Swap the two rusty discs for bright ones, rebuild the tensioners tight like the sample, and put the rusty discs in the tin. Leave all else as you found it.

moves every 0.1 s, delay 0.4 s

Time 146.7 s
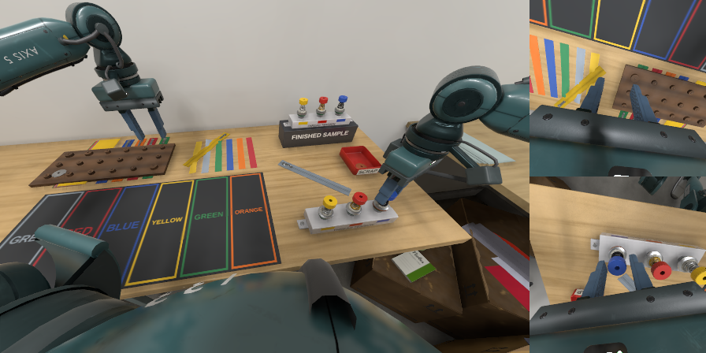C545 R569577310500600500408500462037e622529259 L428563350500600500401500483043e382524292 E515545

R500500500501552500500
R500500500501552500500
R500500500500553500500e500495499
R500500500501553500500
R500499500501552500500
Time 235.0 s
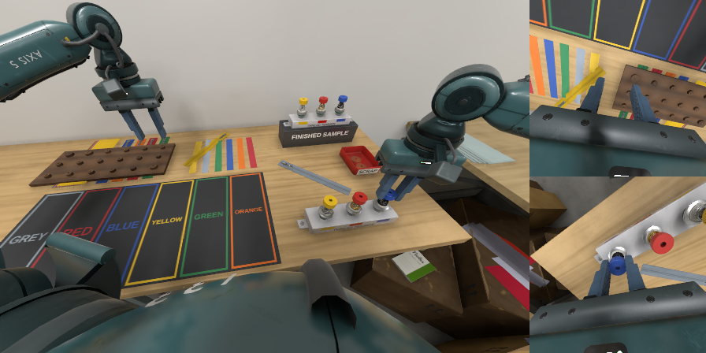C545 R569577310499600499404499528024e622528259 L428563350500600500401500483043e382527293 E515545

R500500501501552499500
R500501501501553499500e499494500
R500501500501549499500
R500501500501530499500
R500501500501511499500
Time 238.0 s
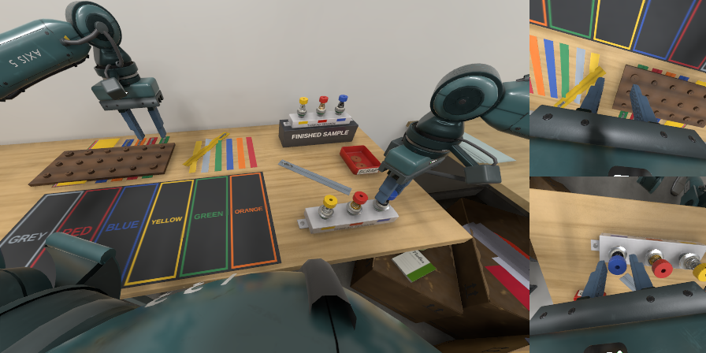C545 R569576310500600500414500448037e622528259 L428563350500600500401500483043e382527293 E515545

R500500500499448500500
R500501500499448500500
R500500500500448501500e500502500
R500500500500448501500
R500500500499448500500
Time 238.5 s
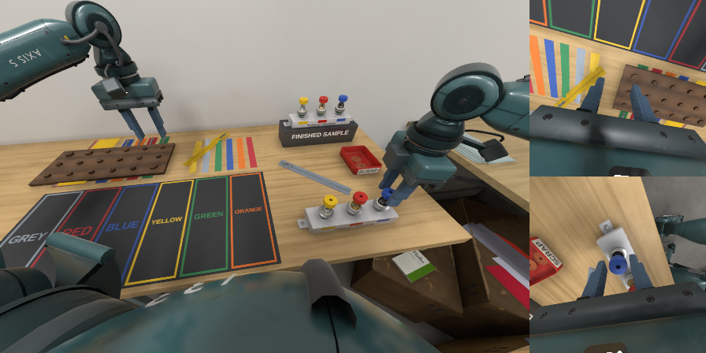C545 R569576310500600500496500400037e622530260 L428563350500600500401500483043e382527293 E515545

R500500500499448500500
R500500500500448500500e500501500
R500500500500448500500
R500500500499448500500
R500500500499451501500
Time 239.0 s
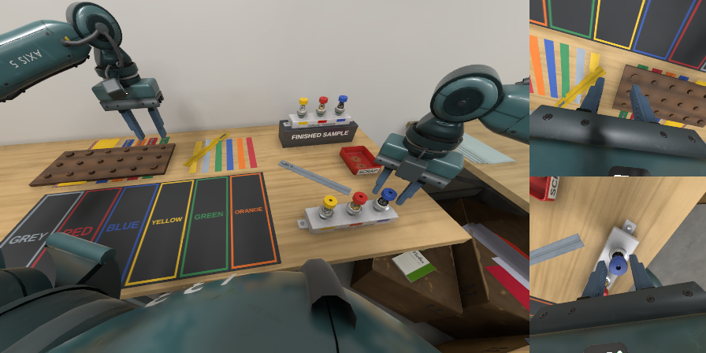C545 R569577310500600500581500441037e622533260 L428563350500600500401500483043e382527293 E515545

R500500500500469501500e501499498
R500500500500489500500
hold
R500500500500500500463
hold
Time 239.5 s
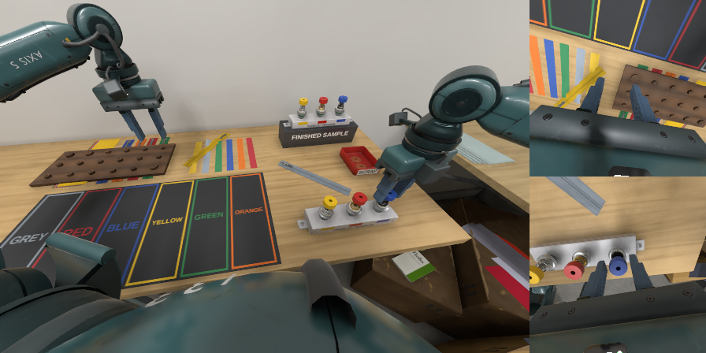C545 R569577310501600500597499524037e622534260 L428563350500600500401500483043e382527293 E515545

hold
hold
R500500500500504500500
R500500500500522500500
R500500500500542500500
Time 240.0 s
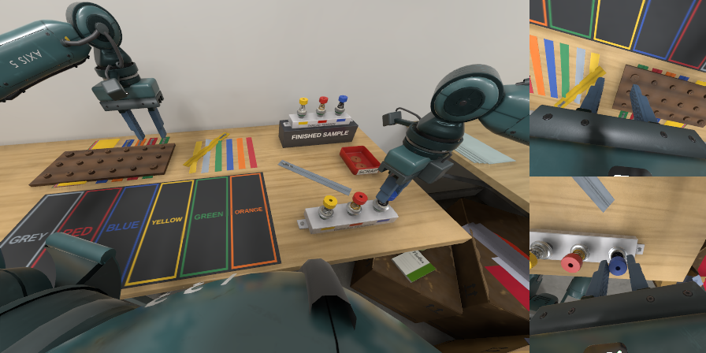C545 R569577310500600500591500542025e622533260 L428563350500600500401500483043e382527293 E515545

R500500500501550499500
R500500500501552499500e500497500
R500500500501552499500
R499500500501552499500e500494499
R499500500501552499500
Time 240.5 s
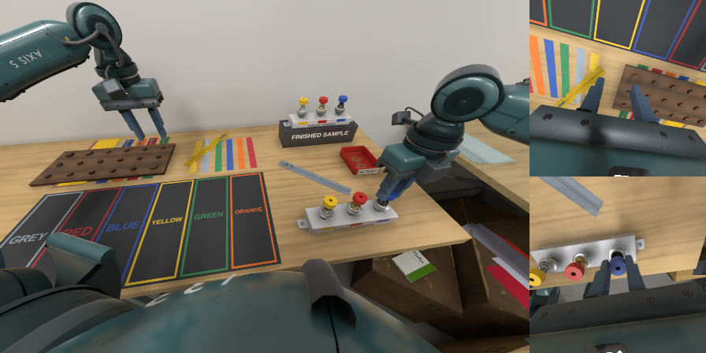C545 R569577310500600500599500510024e622533260 L428563350500600500401500483043e382527293 E515545

R499500500500552499500
R499500500500552499500
R499500500501552499500
R499500500501552499500e500496500
R499500501501552500500
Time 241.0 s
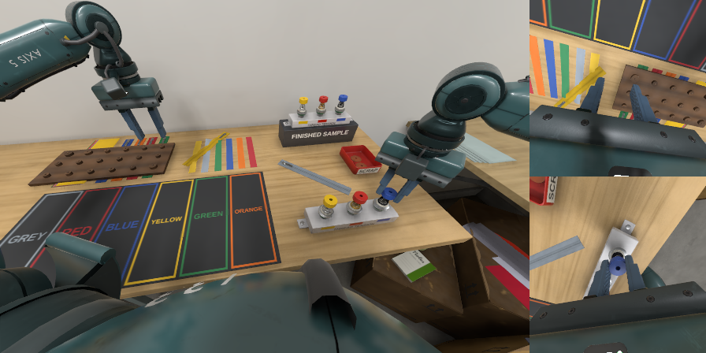C545 R569576310500600500564500423024e622531260 L428563350500600500401500483043e382527293 E515545

R498500501501552500500e499494500
R498500501501553499500
R499500501501552499500
R499500501501552500500
R499500501502552500500e500496499
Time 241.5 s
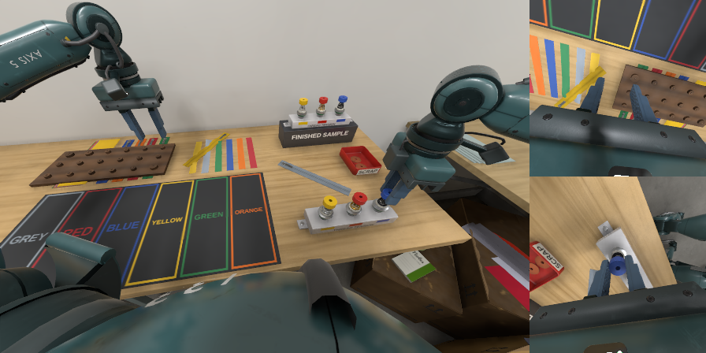C545 R569577310500600499472499404024e622531260 L428563350500600500401500483043e382527293 E515545

R499500501502552499500
R499500502502552499500
R499500502501553499500e500497500
R499500501501553499500
R500501501502552499500e499493499
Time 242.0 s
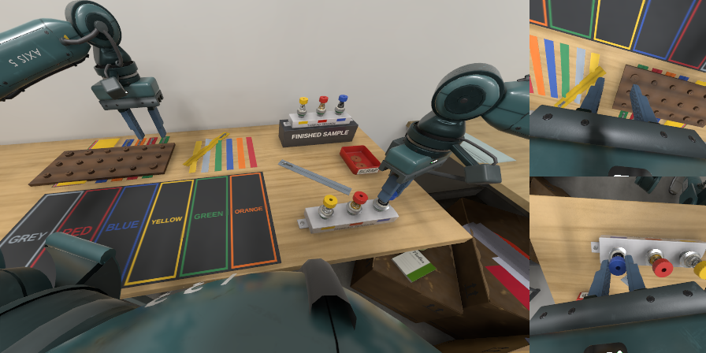C545 R569576310499600499405499470024e622529259 L428563350500600500401500483043e382527293 E515545

R500501501501552499500
R500501501501552499500
R500501501501552499500
R500501501501552499500
R500501501501552499500e499494500
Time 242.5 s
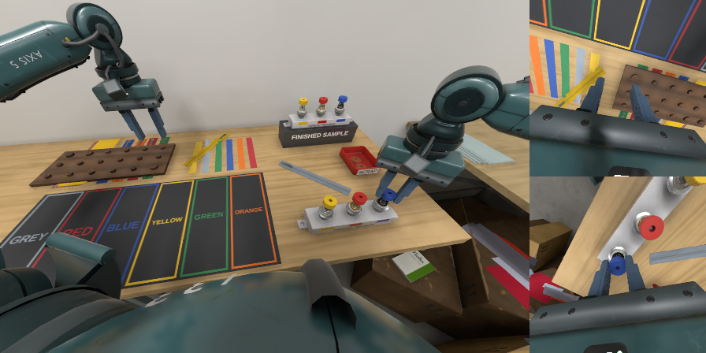C545 R569577310499600500422499563024e622527259 L428563350500600500401500483043e382527293 E515545

R500501500501549499500
R500501500501531499500
hold
hold
hold
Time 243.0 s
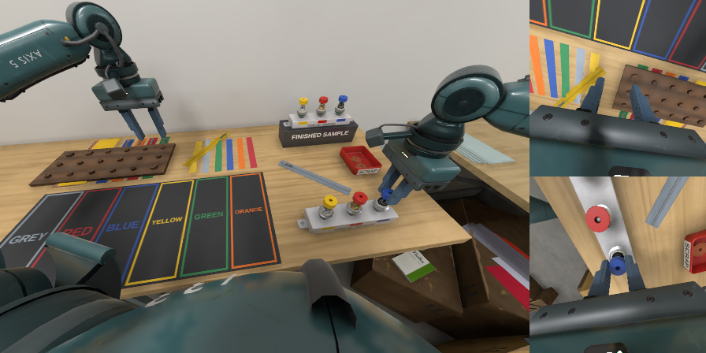C545 R569577310499600500508500600024e622525259 L428563350500600500401500483043e382527293 E515545

R500501500500500499513
hold
hold
hold
R500499500500488500500
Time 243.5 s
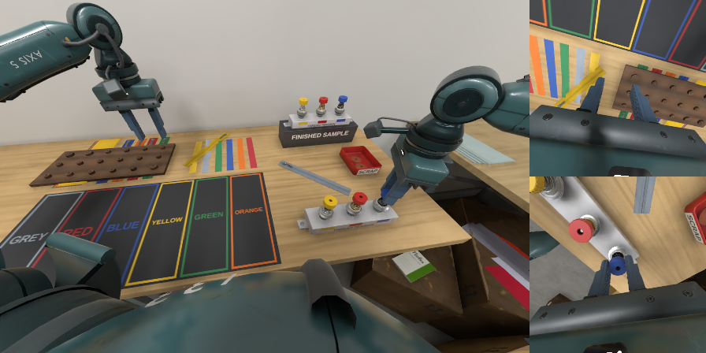C545 R569577310499600500535500594024e622525258 L428563350500600500401500483043e382527293 E515545

R500499500500467500500
R500500500500453501500
R500500500499448501500e501502499
R500500500499448500500
R500500501499448500500
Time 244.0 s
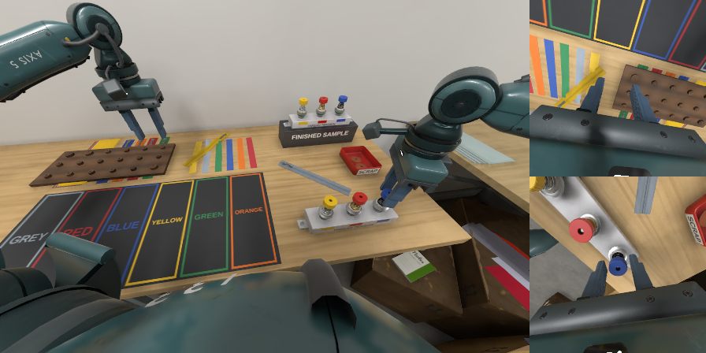C545 R569577310500600500529500596037e622525259 L428563350500600500401500483043e382527293 E515545

R500500500499448500500
R500500500499448500500e501503500
R500500500499447500500
R500500500499447500500
R500500500499448501500e500501500
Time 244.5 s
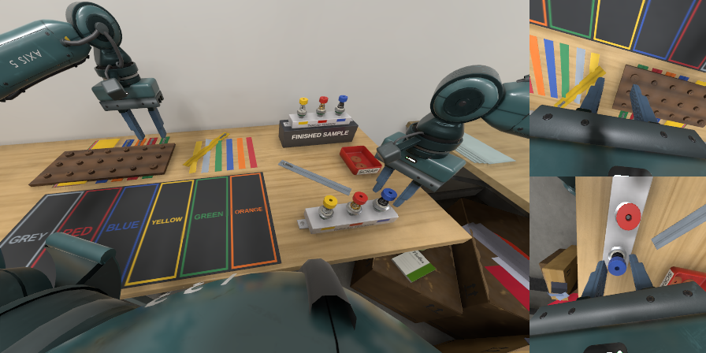C545 R569577310500600500448500586037e622527259 L428563350500600500401500483043e382527293 E515545

R500500500499448501500
R501500500500448500500
R500500500500448500500
R500500500499448500500
R500500500499448500500e500499500
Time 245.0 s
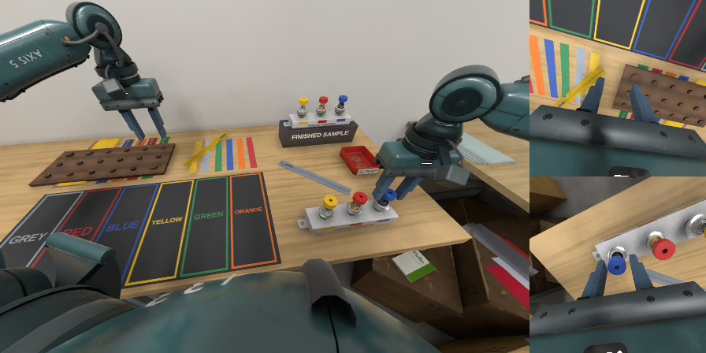C545 R569577310500600500400500504037e622528259 L428563350500600500401500483043e382527293 E515545

R500500500499460500500
R500500500500480500500
hold
hold
R500500500500501500463
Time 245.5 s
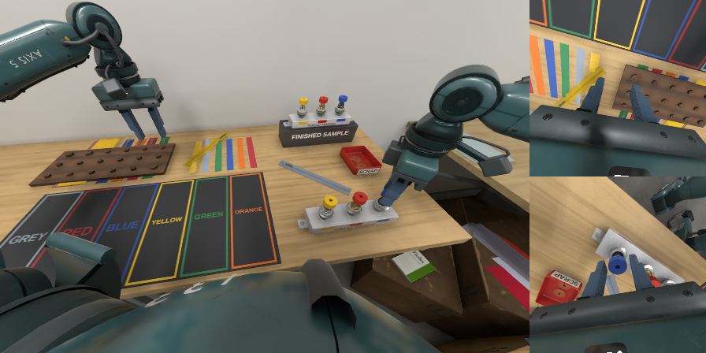C545 R569577310500600500449500414037e622530260 L428563350500600500401500483043e382527293 E515545

hold
hold
hold
hold
hold
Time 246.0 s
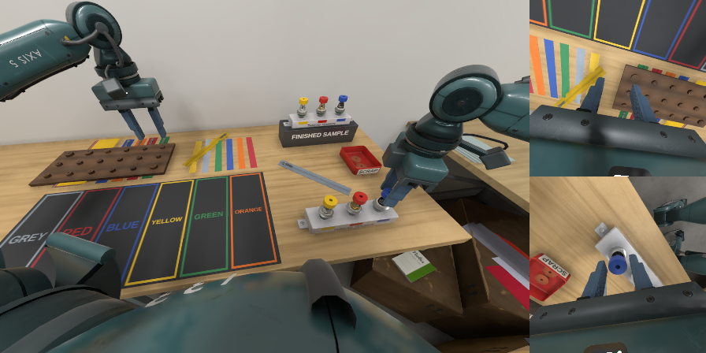C545 R569577310500600500465500406037e622530260 L428563350500600500401500483043e382527293 E515545

R500500500500510500500
R500500500500528500500
R500500500501541500500
R500500500501545500500
R500500500501546500500e500496499
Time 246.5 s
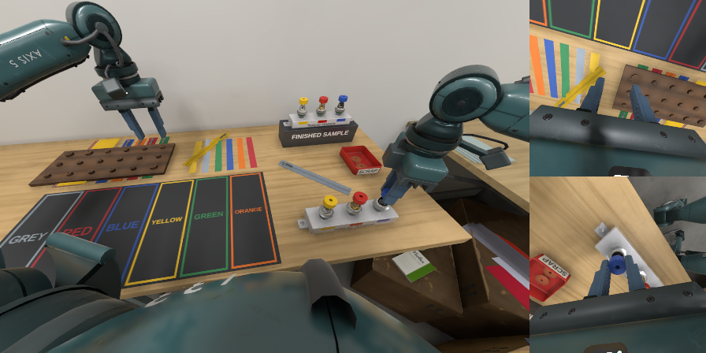C545 R569577310500600500463500407024e622530260 L428563350500600500401500483043e382527293 E515545

R500500500501546499500
R500500500501545499500
R500500500501545499500
R500500500501545499500e500495499
R499500499501546499500
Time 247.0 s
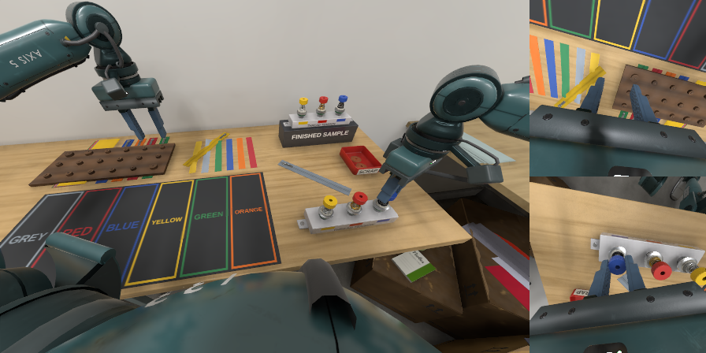C545 R569577310499600499409499460024e622529259 L428563350500600500401500483043e382527293 E515545

R499500499501536499500
R499500499500518500500
hold
hold
R499500500500501500516
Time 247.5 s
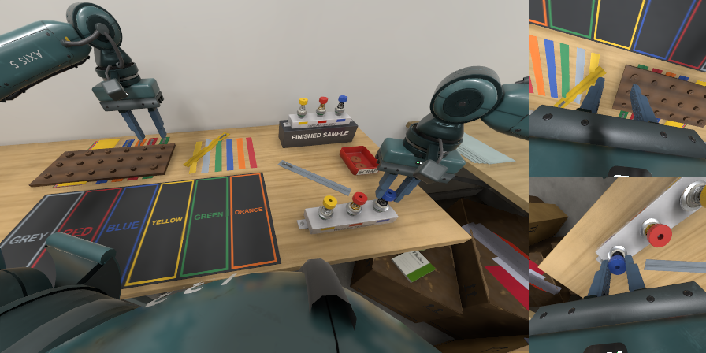C545 R569577310500600500408500540024e622528259 L428563350500600500401500483043e382527293 E515545

hold
hold
hold
R500499500
R500494500
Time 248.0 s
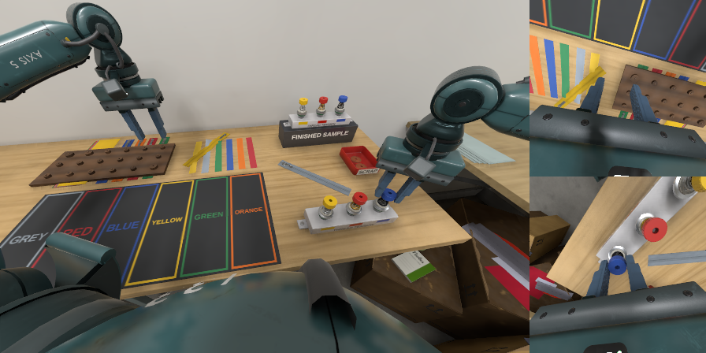C545 R569577310500600500412499548032e622528259 L428563350500600500401500483043e382527293 E515545

R500486500
R501475499
R504467498
R512467495
R521472492
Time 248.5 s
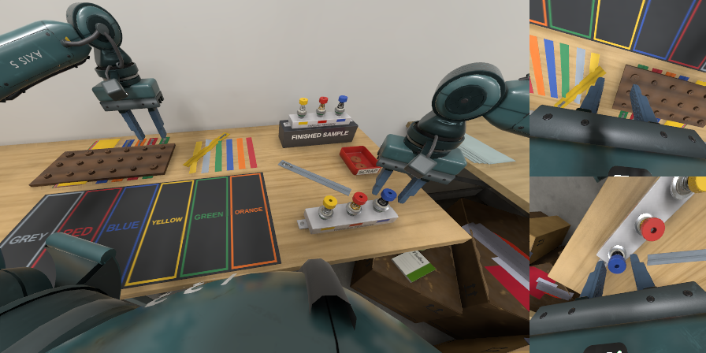C545 R569575310499600500412499548040e622527259 L428563350500600500401500483043e382527293 E515545

R529479488e510492477
R532485487e512497474
R526490489
R517495493
R507498497
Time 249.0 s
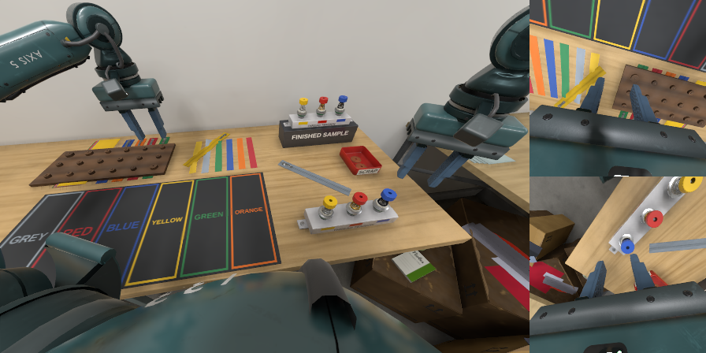C545 R575560308499600500412499548040e623522255 L428563350500600500401500483043e382527293 E515545

hold
hold
hold
hold
hold
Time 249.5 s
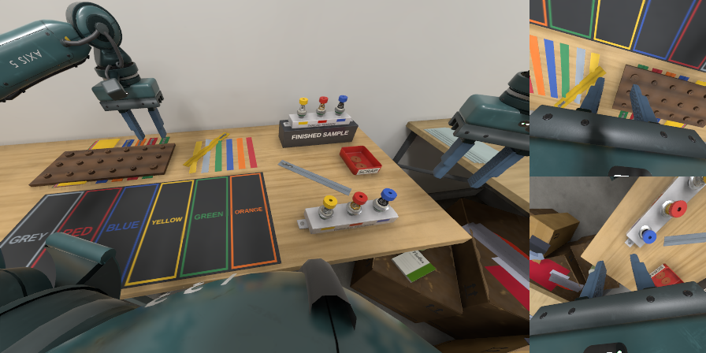C545 R585556303499600500412499548040e627522246 L428563350500600500401500483043e382527293 E515545

hold
hold
hold
hold
hold
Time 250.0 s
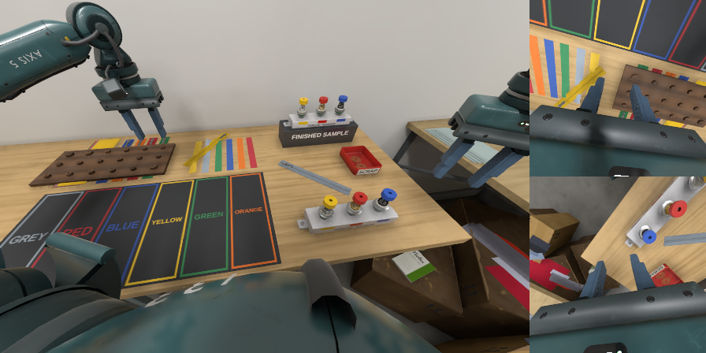C545 R585556303500600500412499548040e627522246 L428563350500600500401500483043e382527293 E515545

hold
hold
hold
hold
hold
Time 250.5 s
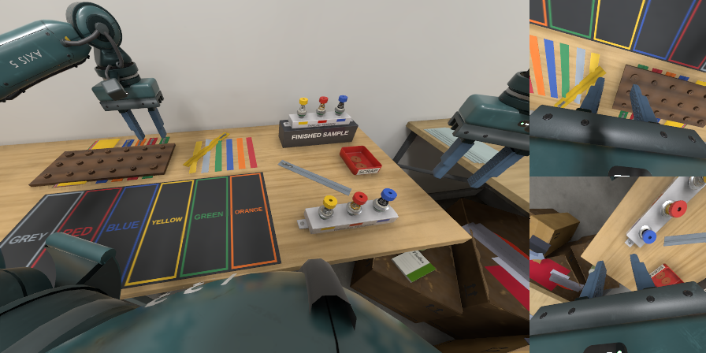C545 R585556303500600500412499548040e627522246 L428563350500600500401500483043e382527293 E515545

done
